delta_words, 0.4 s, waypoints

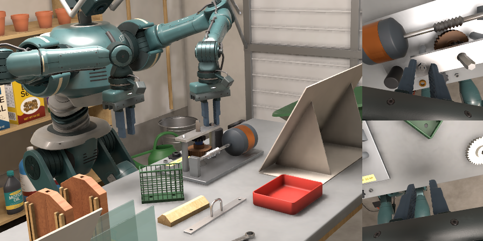R -172 462 1542, 1 100 0, -63 0 -78, 24. L 62 498 1722, 1 100 0, -92 0 -39, 23. Base. Camera 625, -2 27 96, 100 6 0

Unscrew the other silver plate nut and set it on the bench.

R right 0 L right 0 cw 50 B500500500
